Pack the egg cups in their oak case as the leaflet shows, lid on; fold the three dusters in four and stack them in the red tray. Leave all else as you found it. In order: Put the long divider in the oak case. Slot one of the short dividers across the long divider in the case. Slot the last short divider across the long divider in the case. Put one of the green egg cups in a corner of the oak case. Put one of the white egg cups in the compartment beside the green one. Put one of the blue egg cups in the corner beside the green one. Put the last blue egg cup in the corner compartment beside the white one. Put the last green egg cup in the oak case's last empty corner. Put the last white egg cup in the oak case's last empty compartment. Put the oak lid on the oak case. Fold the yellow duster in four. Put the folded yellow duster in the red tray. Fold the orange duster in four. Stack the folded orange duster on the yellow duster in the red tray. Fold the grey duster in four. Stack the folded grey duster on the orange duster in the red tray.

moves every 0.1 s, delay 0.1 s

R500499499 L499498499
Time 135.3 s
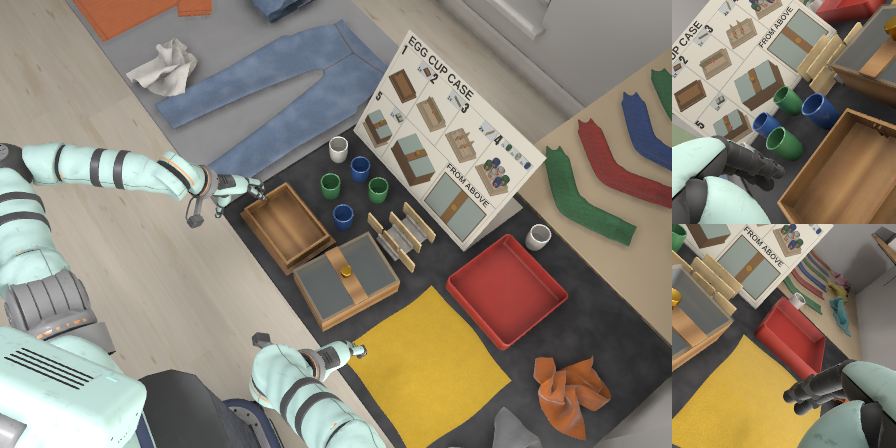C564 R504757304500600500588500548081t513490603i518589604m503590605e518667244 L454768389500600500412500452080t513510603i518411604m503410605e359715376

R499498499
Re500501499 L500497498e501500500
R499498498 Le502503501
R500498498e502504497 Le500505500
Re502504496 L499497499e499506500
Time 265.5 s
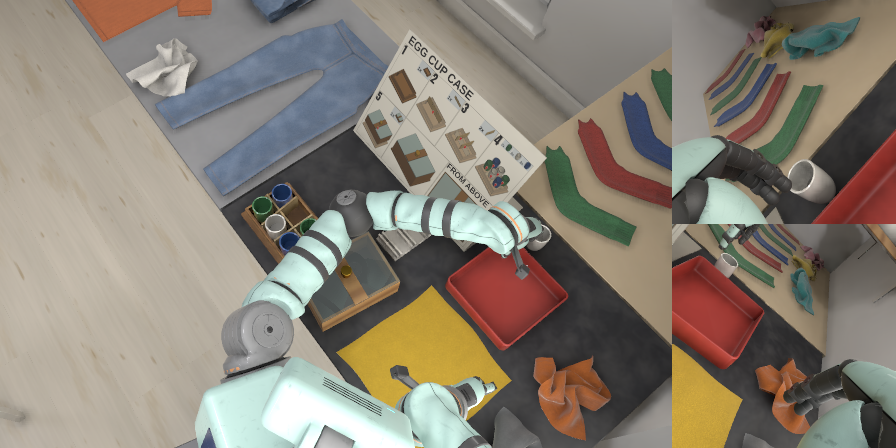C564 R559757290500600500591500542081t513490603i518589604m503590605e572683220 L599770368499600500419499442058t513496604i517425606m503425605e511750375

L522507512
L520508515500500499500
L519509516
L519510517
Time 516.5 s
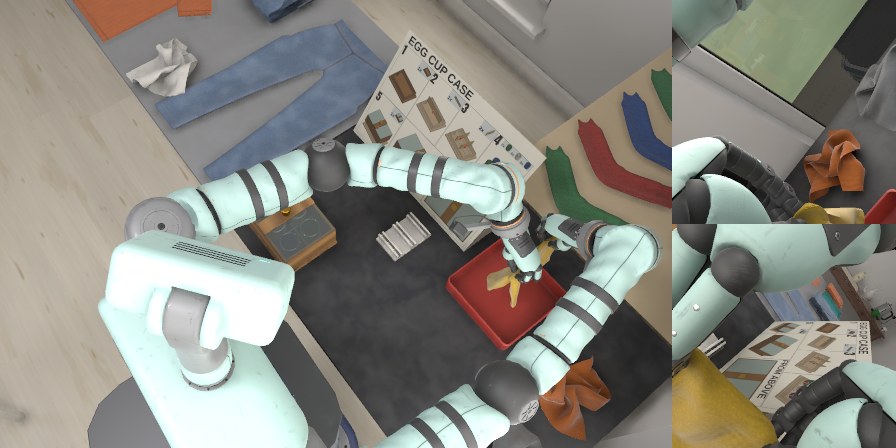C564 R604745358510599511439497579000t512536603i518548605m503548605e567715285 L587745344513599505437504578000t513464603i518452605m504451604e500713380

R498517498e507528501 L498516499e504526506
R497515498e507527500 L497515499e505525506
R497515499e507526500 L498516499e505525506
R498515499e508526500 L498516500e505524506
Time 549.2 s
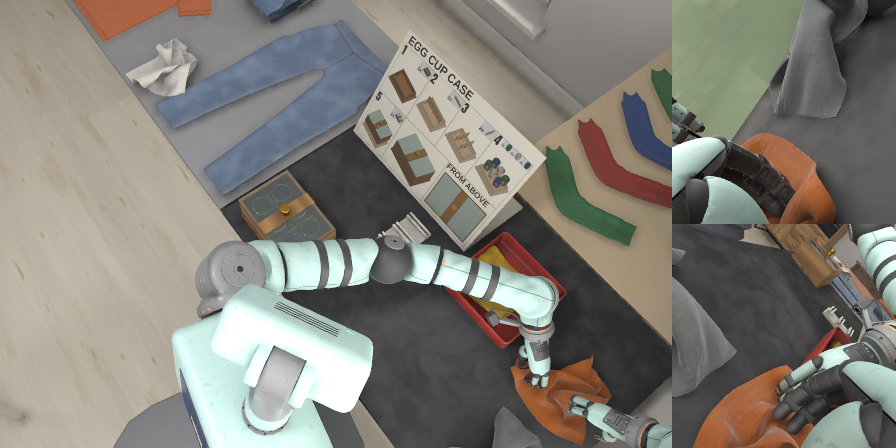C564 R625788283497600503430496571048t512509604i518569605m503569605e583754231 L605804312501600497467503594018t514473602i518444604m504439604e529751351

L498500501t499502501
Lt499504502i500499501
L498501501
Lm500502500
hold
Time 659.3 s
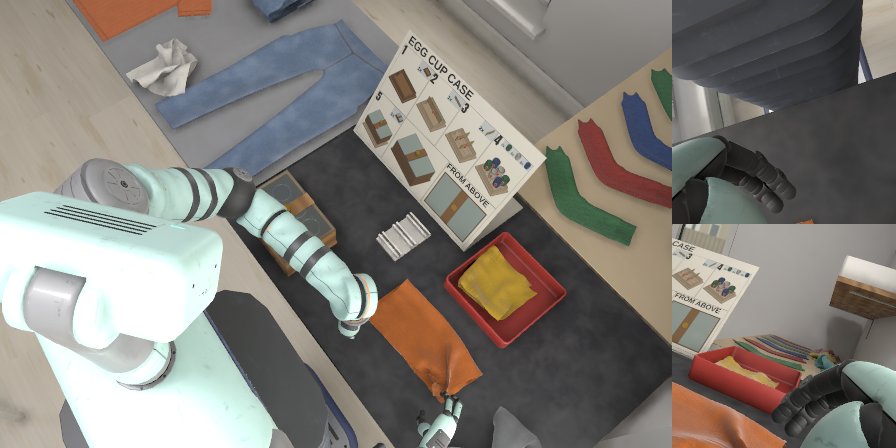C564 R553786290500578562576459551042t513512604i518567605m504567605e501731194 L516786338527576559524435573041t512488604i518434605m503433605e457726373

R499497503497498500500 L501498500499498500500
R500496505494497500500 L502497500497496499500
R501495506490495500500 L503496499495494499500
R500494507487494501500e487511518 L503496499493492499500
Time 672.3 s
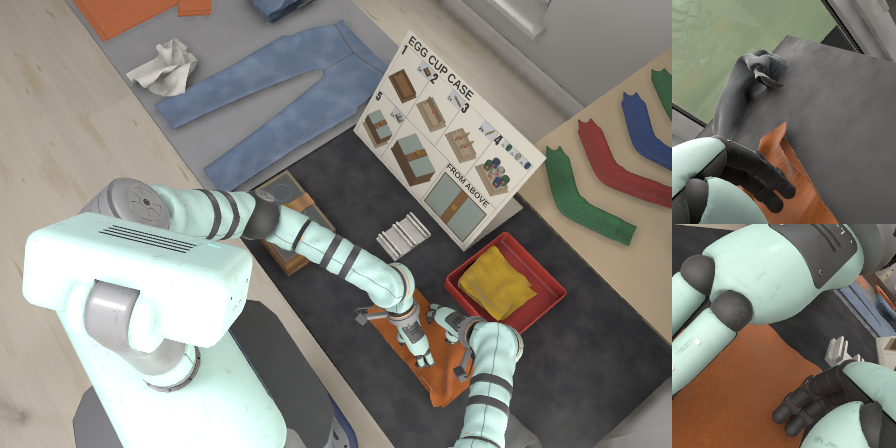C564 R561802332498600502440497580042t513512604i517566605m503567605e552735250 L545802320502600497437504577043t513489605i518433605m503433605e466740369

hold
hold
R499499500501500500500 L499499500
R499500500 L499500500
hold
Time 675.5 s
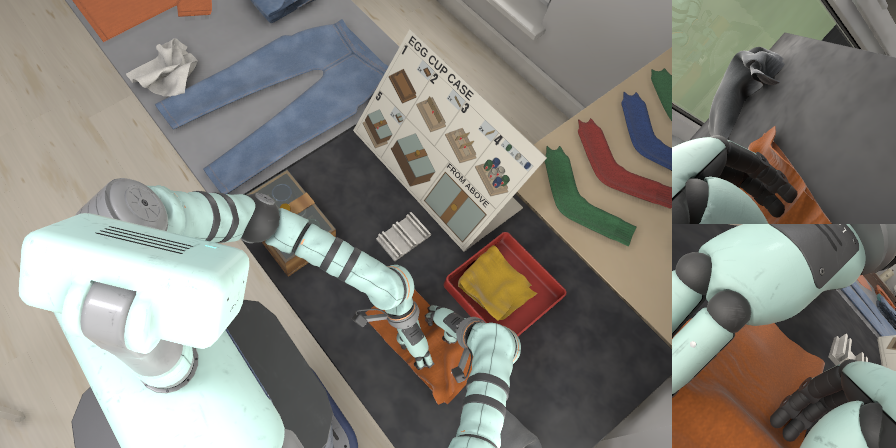C564 R561803332498600503440497580031t513519604i517562605m503563606e551736251 L545803319503600498437503577031t513481604i518437605m503438605e467741367

Rt501515497i500490498m500494499 Lt501484496m500504499
Rt501515496m500495499 Lt501489497i500508498m500504499
R498501500i500494499m500496500 Lt501494499i500506499m500504500
R498501499t501507499i500495499m500496500
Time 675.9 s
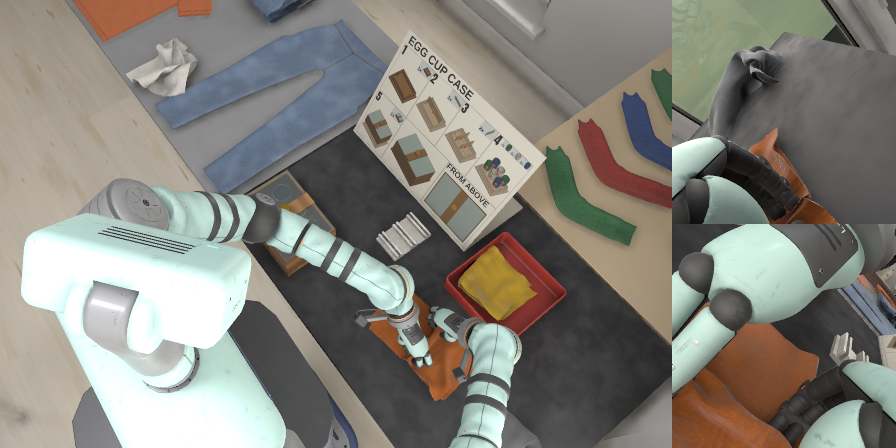C564 R561804332498600503440497580011t514532601i517554604m504557604e551736251 L545804319503600497437504577008t514466600i518447603m503442604e467741367

R498502499t500504499 L498501501t500497500m500503500
Rt500502500i500497500 L498502500t500499501i500502500
Rt499499501i500499501 Lt500502502i500501501
Rt499496502i500501501m500500501 Lt500504502i500499501m500500501
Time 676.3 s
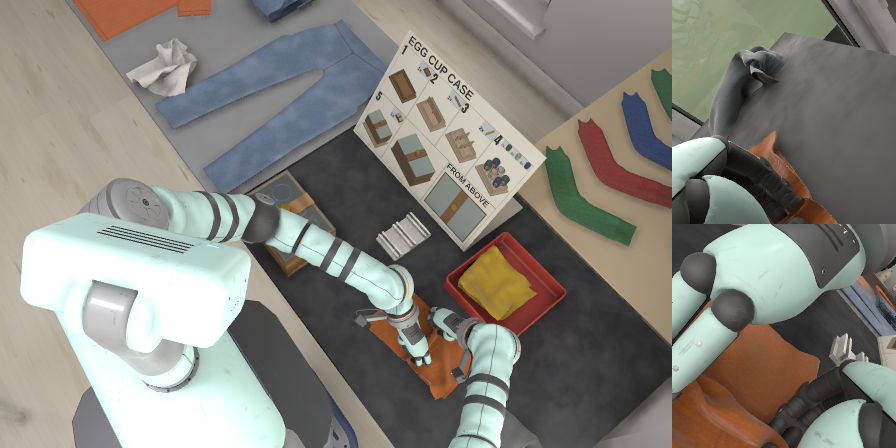C564 R561804332498600504440496580005t514535601i517551603m504554604e551736251 L545804319503600497437504577005t514465601i518448604m503446604e467741367

R500503499 Lt500504502
R500503499t499495502i500502501m500501501 L499503501t500506502i500498501m500499501
R500502499t499492502m500500501 Lt499508502m500501501
Rt499496502m500501501 L499502501t499510503
Rt500501500i500499500m500499500 Lt499511503i500498502
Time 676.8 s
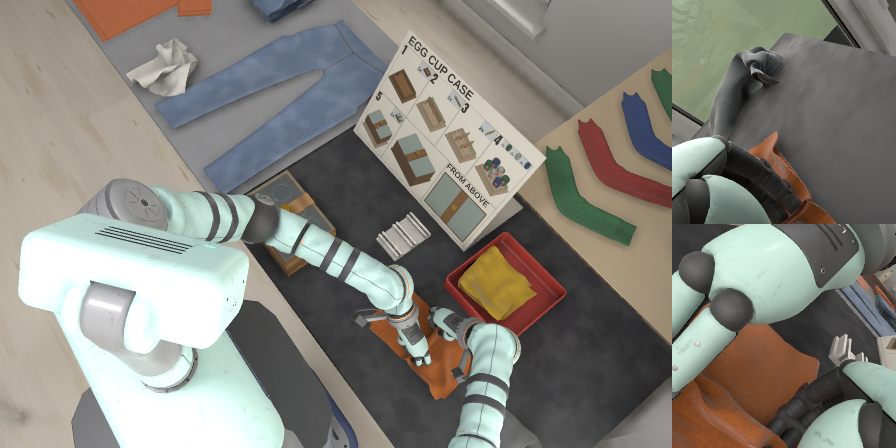C564 R561804332498600504440496580007t514533602i517551604m504554604e551736251 L545803319503600497437504577007t513467603i518448604m503446605e467741367

Rt500503500i500498500 Lt499511502
Rt500505499i500496499m500498500 Lt499505501i500500501m500502500
R499502499t501510497i500493498m500496499 L498503501t500498500i500501500
Rt501510496i500493498m500496499 Lt501491498i500504498m500503499
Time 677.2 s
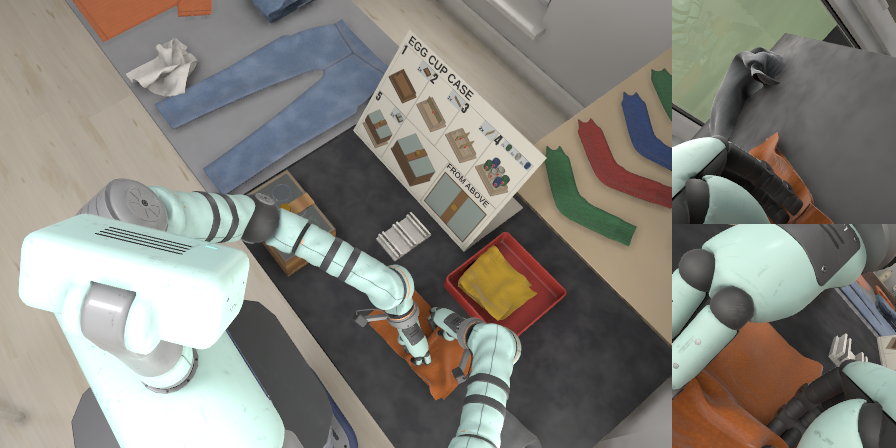C564 R561804332498600503440496580005t514534602i517550604m504553604e551736252 L545803319503600497437504577011t513472604i518449605m503447605e467741367

Rt501508497 L498502501t501488496i500507497m500504498
Rt501509497i500493498m500497500 Lt501488496i500507497m500504498
Rt501510496i500492497m500497499 L499502500t501488495i499508497m500504498
hold
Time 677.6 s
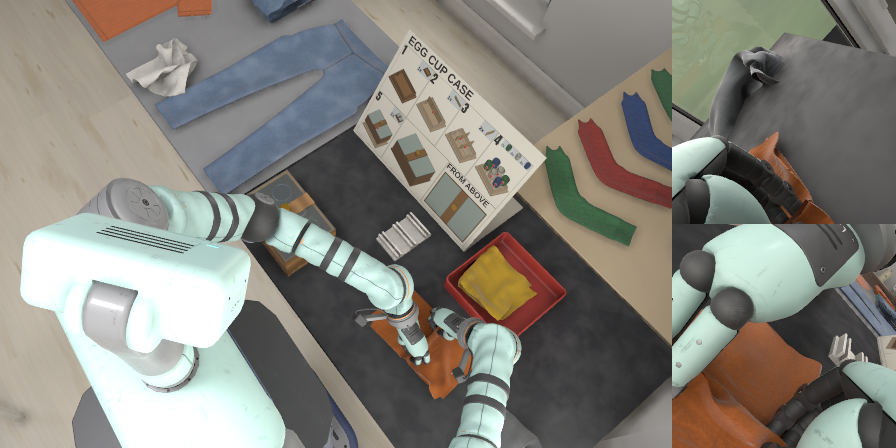C564 R561804332498600503440496580001t514536602i518550604m504550604e551736251 L545803319503600497437504577003t513466603i518451604m503450604e467741368

Rt501511496i499491497m500497499
hold
hold
R499503499m500497499 Li500509497
hold
R499502500t501511495 Lt502488496
hold
hold
Lm501504499
Lt502488495
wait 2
R499498499 L499498501
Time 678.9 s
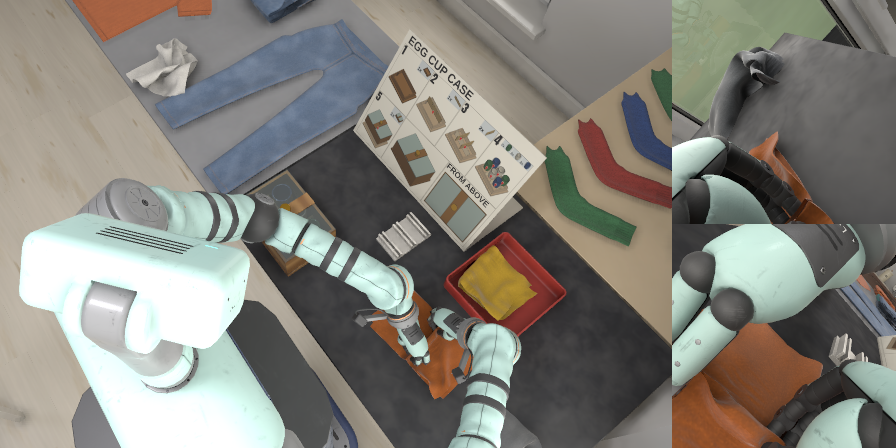C564 R561804332498600503440496580000t514536602i517549604m503549604e551736251 L545803319503600497437504577002t513466603i517450604m504451604e467741367

R499492499 L499493501
R500486499i500491497 L499486500500500501500
R500481499 L499481500i500509497
R498479499 L498479500
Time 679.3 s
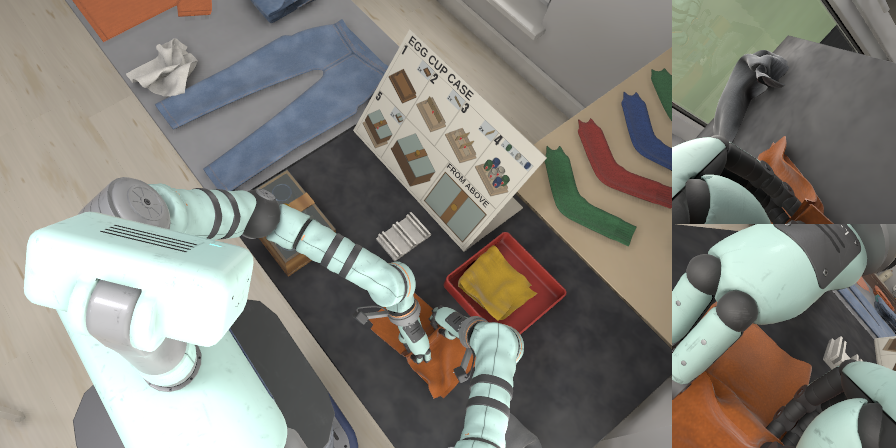C564 R561799332498600503440496580000t514536602i518548604m503548604e553735249 L545799320502600497437503577002t513466603i517451604m504451604e467739370

R498479499 L498479500
R499479501 L499480500
R500479501 L500480500t502488495
R500480500 L500480500
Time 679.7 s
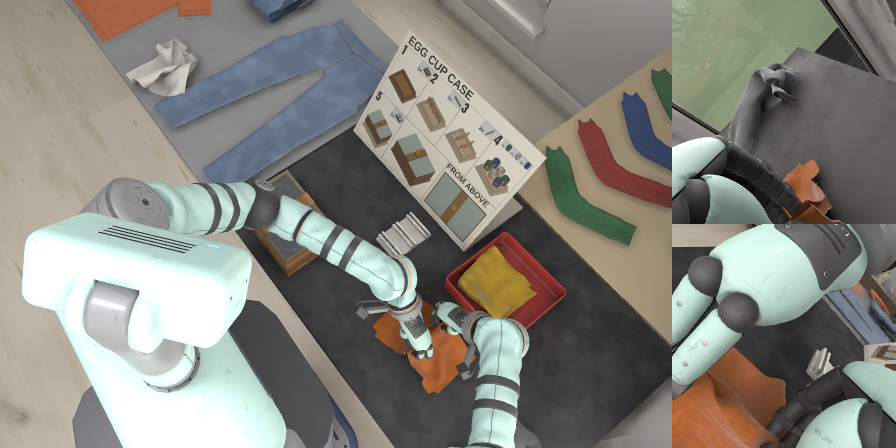C564 R561791332498600503440496580000t514536603i518548604m503548604e556732246 L545791320502600498437503577002t513466603i518451605m504451604e467738373

R500480500 L500480500
R500479501 L500479500500501500500
R500479501 L499479500
R500480500 L500480501
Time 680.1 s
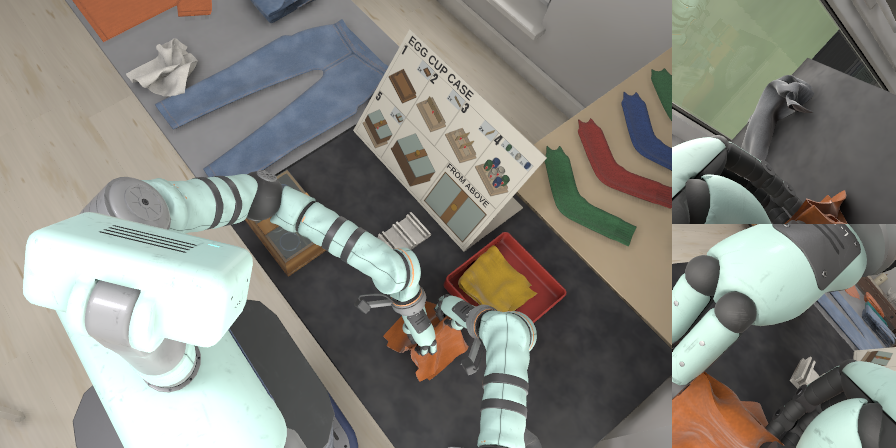C564 R562782332498600503440496580000t514536603i518548604m503548604e559729245 L545782320502600498437503578002t513466603i518451605m504451604e468734376

R500480501 L501480501
R501480501 L501480501
R502480502 L501480502
R502480502 L502480502
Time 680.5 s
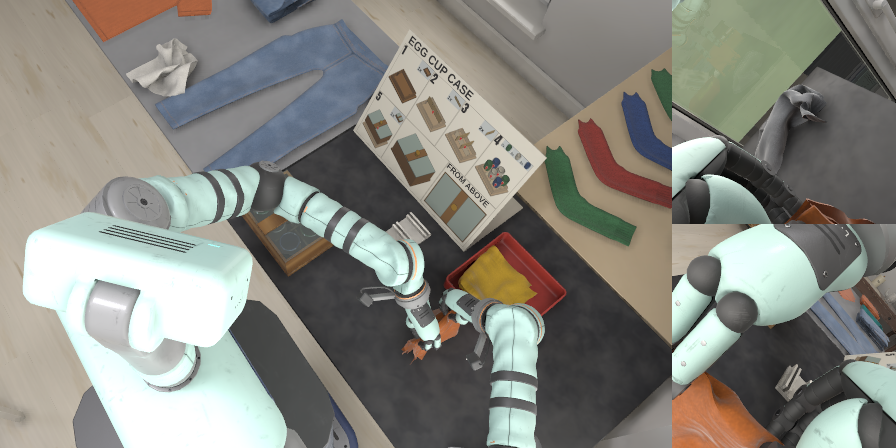C564 R562774332498600503440496580000t514536603i518548604m503548604e561725244 L546774321502600498437503578002t513466603i518451605m504451604e470731379

R502479502 L503480502
R502480503 L502480503
R503481503 L503480503
R502484502 L502484502
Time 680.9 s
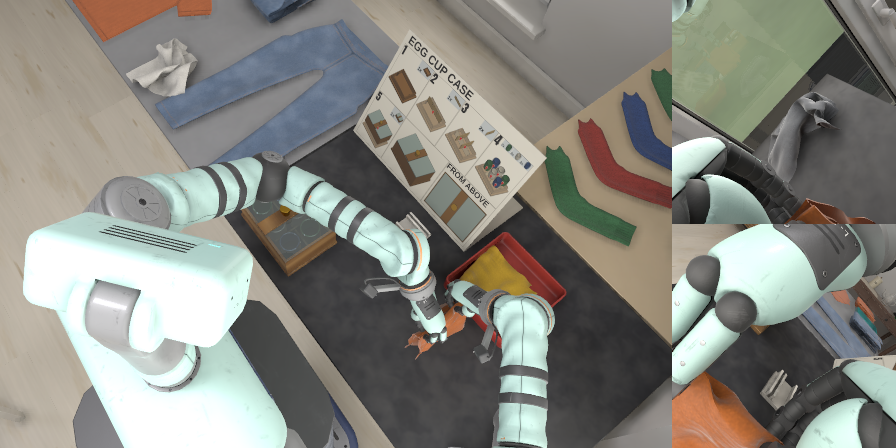C564 R564766334498600503440496580000t514536603i518548604m503548604e564721245 L548766322502600498437503578002t513466603i518451605m504451604e472726381

R501489501 L501489502
R500493501 L500494501
hold
hold
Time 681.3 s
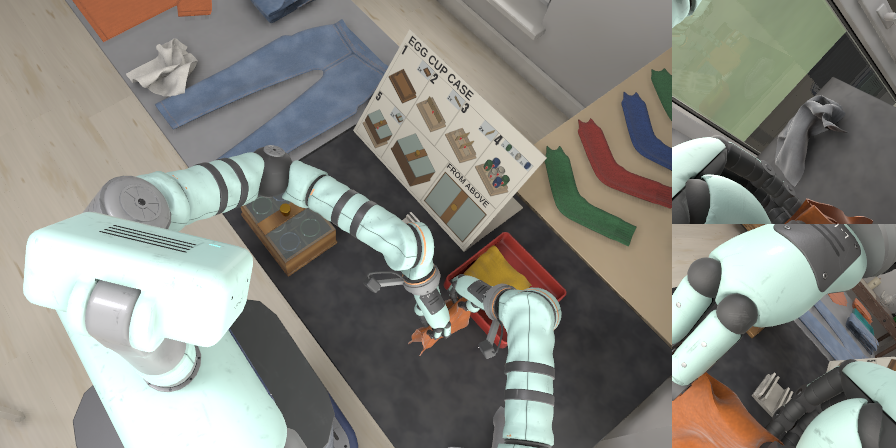C564 R565762334498600503440496580000t514536603i518548604m503548604e565718245 L549762323502600498437503578002t513466603i518451605m504451604e474724382

hold
hold
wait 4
R502493501 L501492501
R504486503 L504486503500500499500
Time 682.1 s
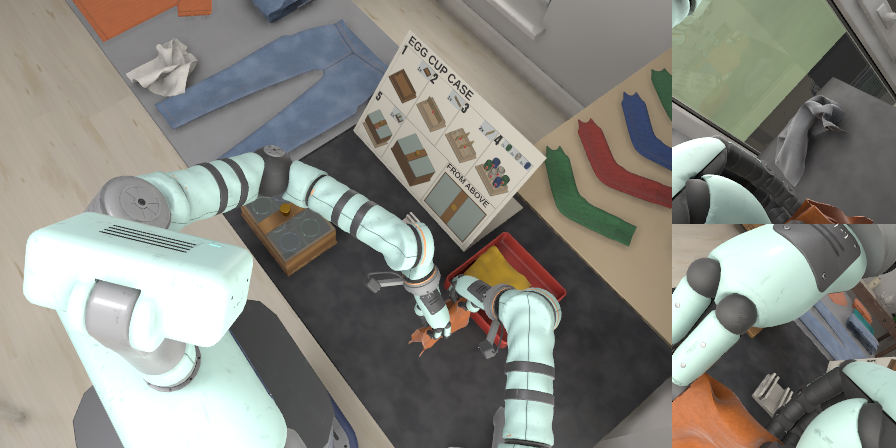C564 R565762334498600503440496580000t514536603i518548604m503548604e566718246 L549762323502600497437503578002t513466603i518451605m504451604e474723383

R507481505500500499500 L506481504501500499500
R509477506501500498500 L508477505501500498500
R509475506501500498500 L510474506
R510475506501500498500 L510475506501500499500
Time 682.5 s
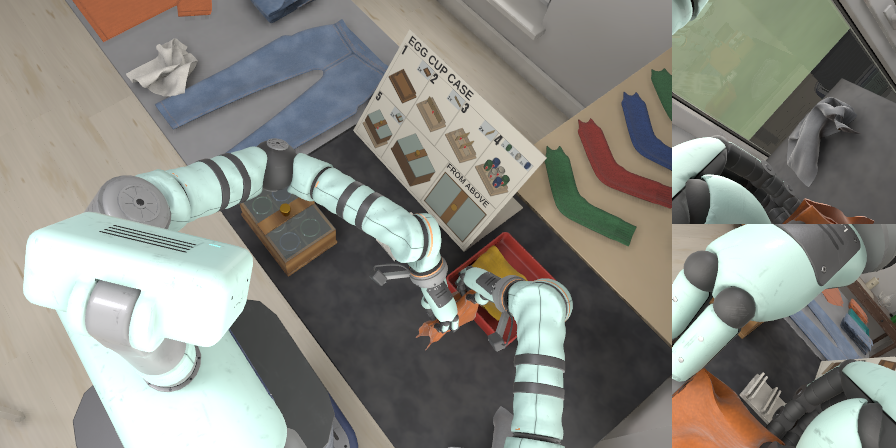C564 R568755336499600504440497580000t514536603i518548604m503548604e567714247 L552755324504600498437503578002t513466603i518451605m504451604e476719384

R511476507 L511476507501499498500
R511477507501500499500 L512476507501499498500
R511477507501500498500 L512477507501500498500
R512477507501500498500 L512478507501500498500
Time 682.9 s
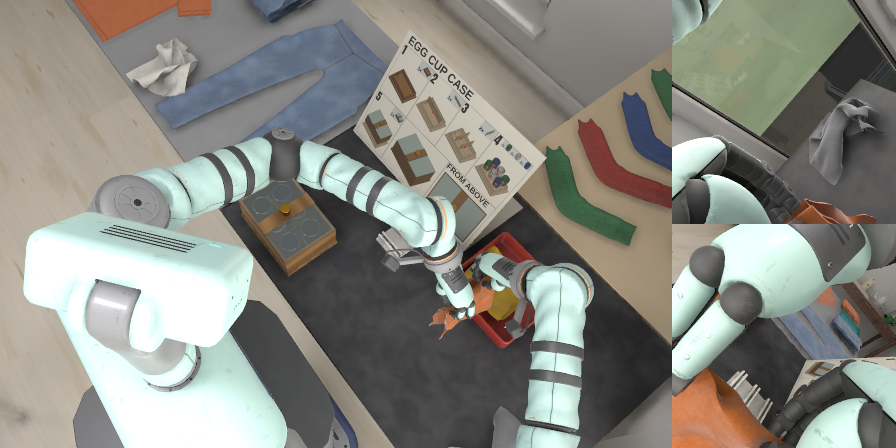C564 R573745340501600505440497580000t514536603i518548604m503548604e569708251 L557744327506600500437504577002t513466603i518451605m504451604e480712385

R513477508501500498500 L512478507501500498500
R513478507501500498500 L513478507501500498500
R513479507501500498500 L513478507502500498500
R514479507501500498500 L513479507
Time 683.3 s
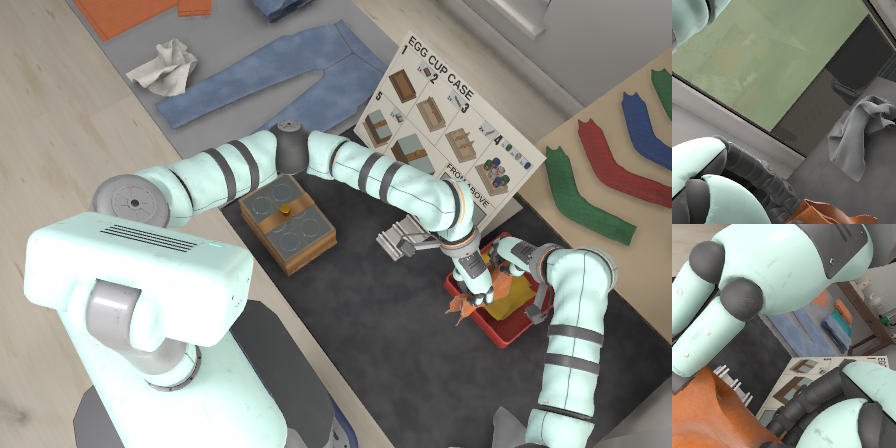C564 R580734343504600507439497579000t514536603i518548604m503548604e571701257 L564734331508600501437504578002t513466603i518451605m504451604e485704384

R515479508502500498500 L515479507501500498500
R515480508 L515480507501500498500
R515480508501500498500 L515480508501499498500
R516480508501500498500 L516480508501499498500
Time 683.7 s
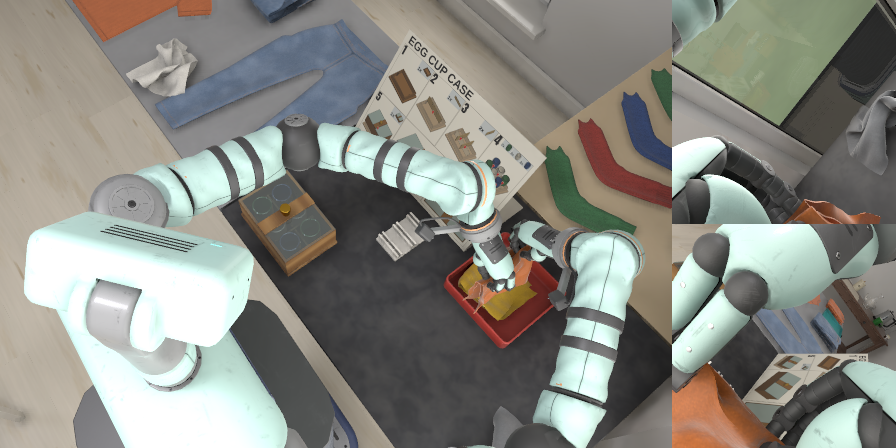C564 R588726347505599509439497579000t514536603i518548604m503548604e571694263 L571726335510599503437504578002t513466603i518451605m504451604e490698381

R517481508501500498500 L517481508501500498500
R517482508501500498500 L516482508502500498500
R513486506501500498500 L513486506
R508490504501501498500 L508490505501500498500
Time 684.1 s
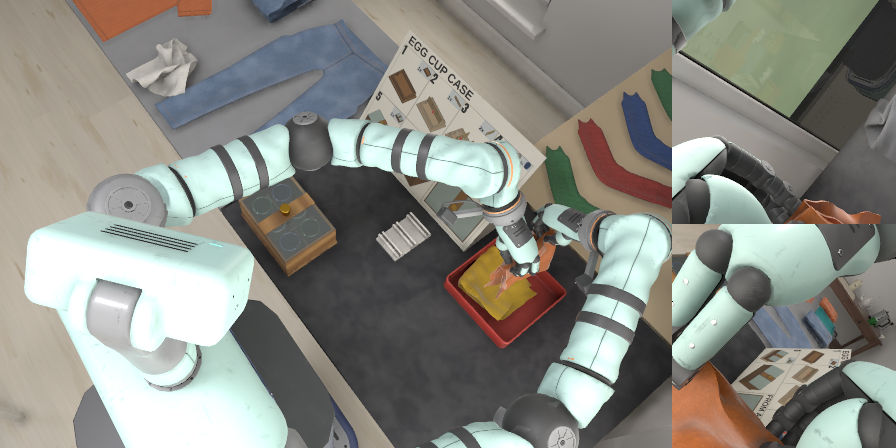C564 R595719351507599510439497579000t514536603i518548604m503548604e569689270 L579719338512599505437504577002t513466603i518451605m504451604e493693378

R503494502 L503494502
hold
R498498499
hold
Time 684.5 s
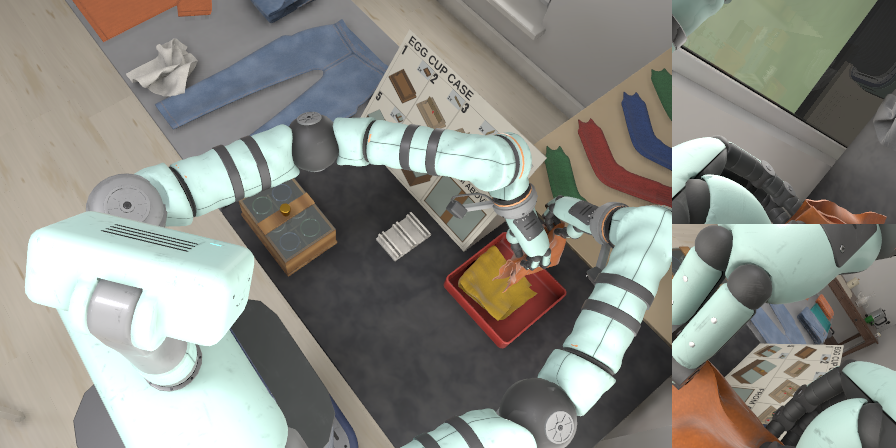C564 R598717352509599511439497579000t514536603i518548604m503548604e568686273 L581717340514599506437504578002t513466603i518451605m504451604e495691377

hold
hold
hold
R497499499
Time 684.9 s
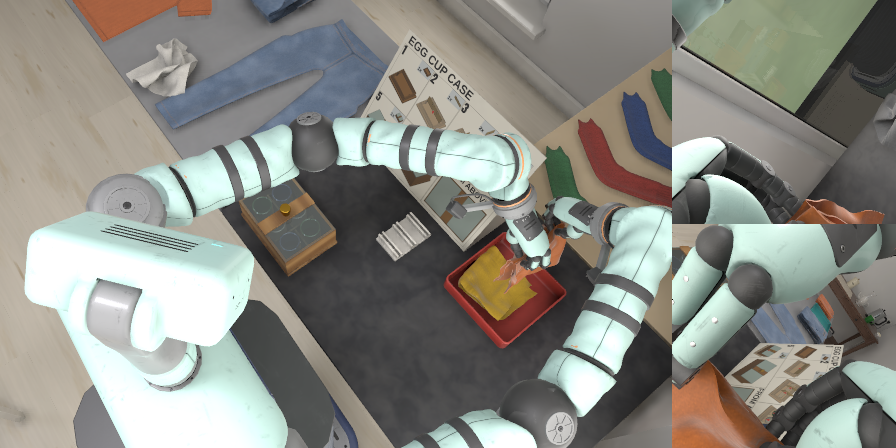C564 R598717352509599511439497579000t514536603i518548604m503548604e568686273 L581717339514599506437504578002t513466603i518451605m504451604e495691377

hold
hold
hold
hold
R498500500 L499500500e502505496
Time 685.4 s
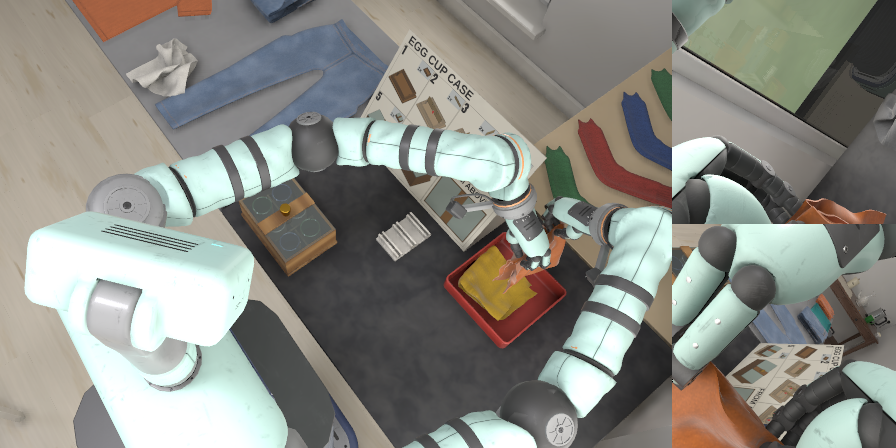C564 R598717352509599511439497579000t514536603i518548604m503548604e568687272 L581717339514599506437504578002t513466603i518451605m504451604e495691377

R498505500e499509505 L499505500e503511497
R498512499e501519505 L499512500e503517500
R499519500e502526504 L499519501500500501500e504522501
R499523500e503529503 L499523501e504526502
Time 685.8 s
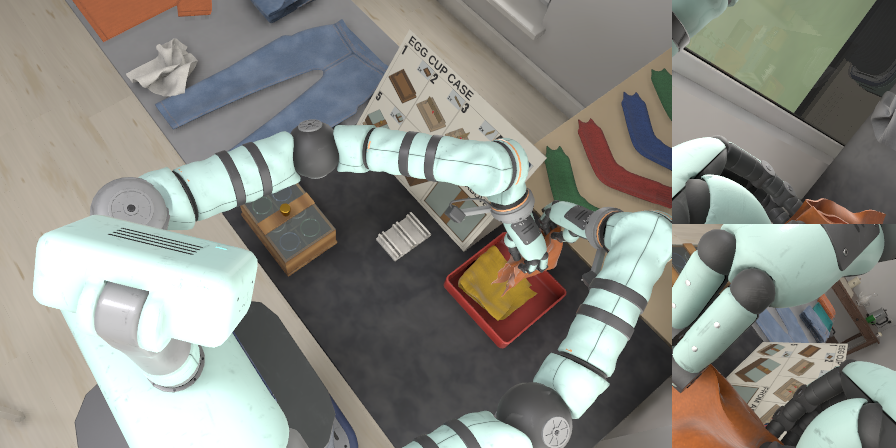C564 R597721352509599511439497579000t514536603i518548604m503548604e569691273 L581721339513599506437504578002t513466603i518451605m504451604e495695376

R499524500e503529502 L499523500e503526503
R499519499500500500500e504524502 L499518500e503522504
R498516499e505523502 L498516500e504521504
R497517499e505524502 L498517499e504522505
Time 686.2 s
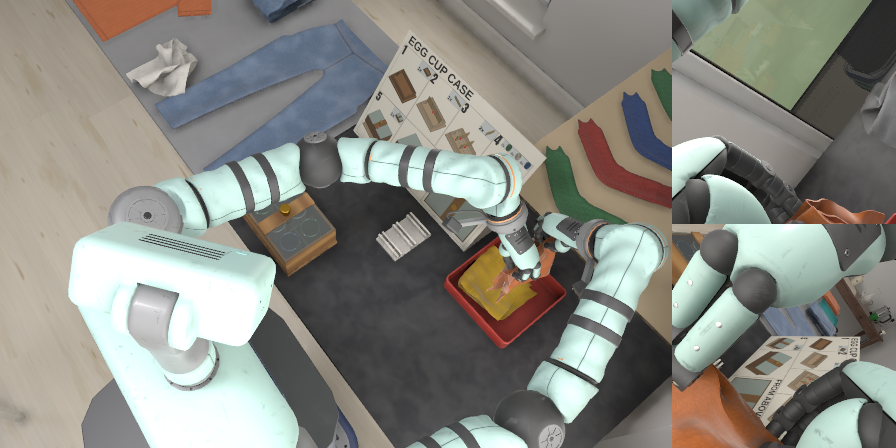C564 R598732352509599511439497579000t514536603i518548604m503548604e571704272 L582732340513599506437504577002t513466603i518451605m504451604e496706378

R498517499e505524502 L498517500499500500500e504522505
R499516500e505522502 L499516500e504521505
R499517500e506522502 L499517500e504521505
R498517500e506523501 L498517500e505522505
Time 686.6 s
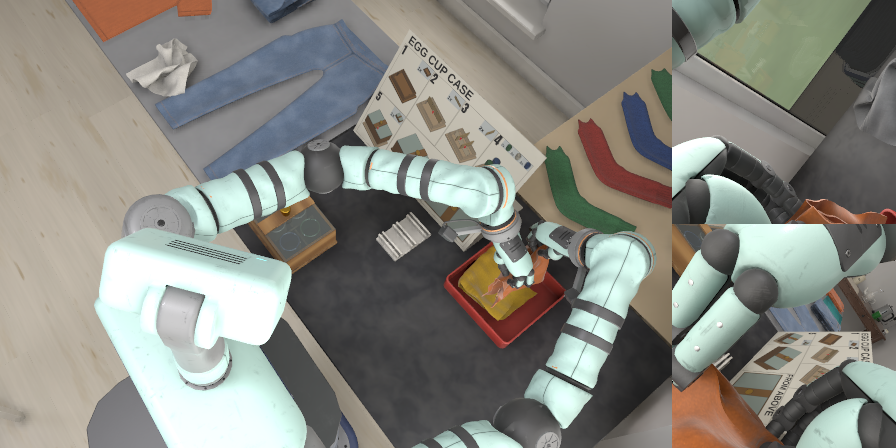C564 R598742352509599510439497579000t514536603i518548604m503548604e574718271 L582741340513599505437504577002t513466603i518451605m504451604e498718381

R498517499500500501500e506523501 L498516500e505522505
R498517499e506523501 L498516500e505521506
R498516500e507523501 L498516499e505520506
R498516500e507523501 L498517499e506521506
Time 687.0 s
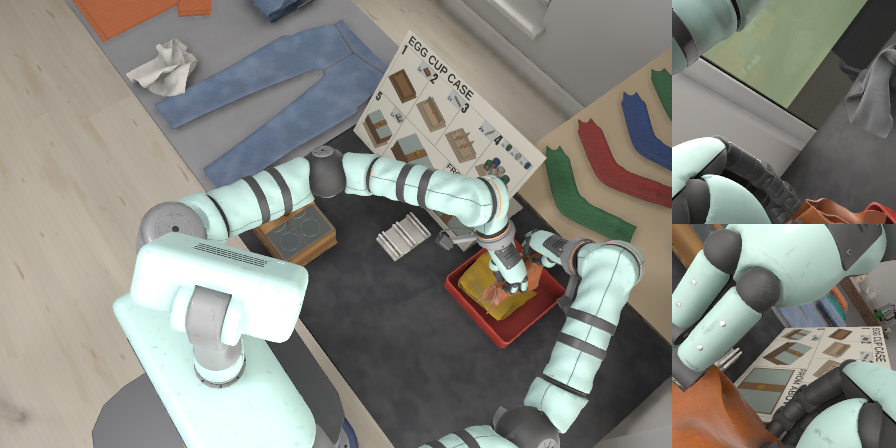C564 R598749352508599510439497579000t514536603i518548604m503548604e576726270 L582748340513599505437504577002t513466603i518451605m504451604e499726384

R499516499e508523500 L499517500e506521506
R498516499e508523500 L499516500e506521507
R498514499500500499500e509522500 L498514499e506519508
R498508499e509518500 L497508499e506515509
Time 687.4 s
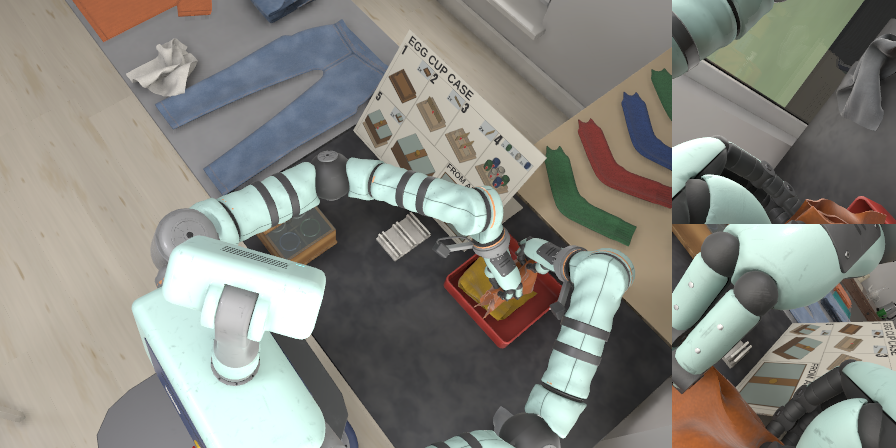C564 R598758352509599510439497579000t514536603i518548604m503548604e581739269 L582757340513599505437504577002t513466603i518451605m504451604e501737388

R497501499e506508501 L497501499501500499500e504506505
R497497500
R498496499
hold
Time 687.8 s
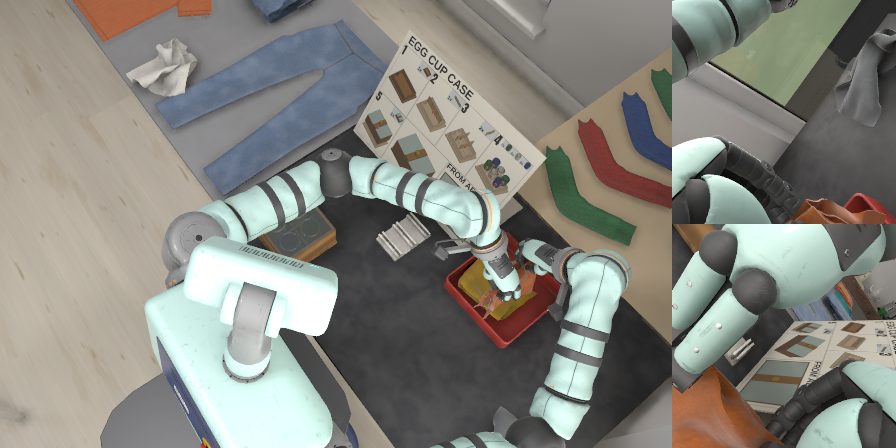C564 R597758352509599511439497579000t514536603i518548604m503548604e583740268 L581757340514599506437504577002t513466603i518451605m504451604e502738390

R499501500
hold
hold
hold
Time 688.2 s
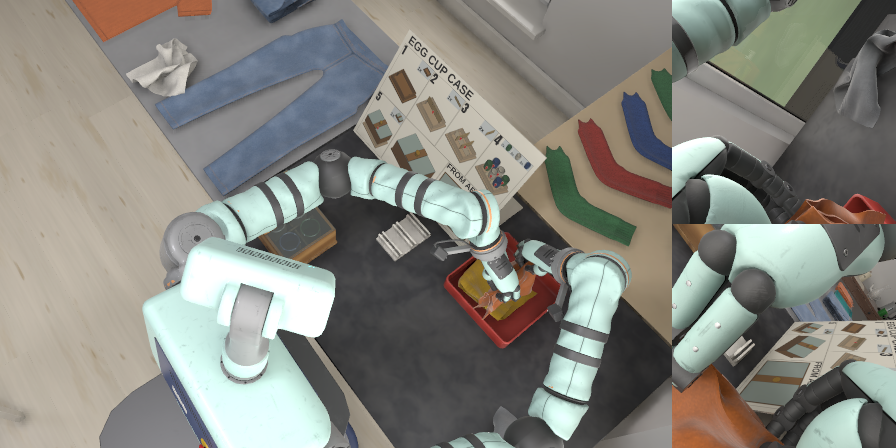C564 R597758352509599510439497579000t514536603i518548604m503548604e583740268 L581758340513599506437504577002t513466603i518451605m504451604e502738390

hold
hold
R499499499 L499499500
R503499498 L503499499
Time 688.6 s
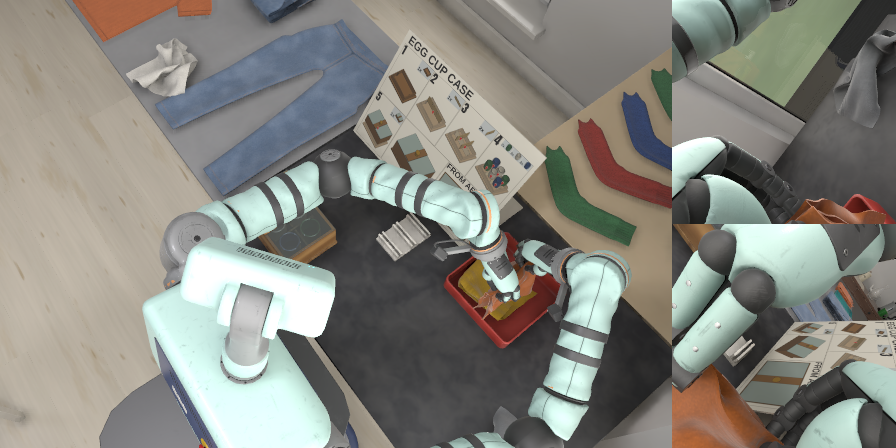C564 R597758352509599510439497579000t514536603i518548604m503548604e583740268 L581758339513599506437504577002t513466603i518451605m504451604e502738390

R507499497 L507499497
R511499495 L511499495
R514499494 L513499494
R514499493 L514500493
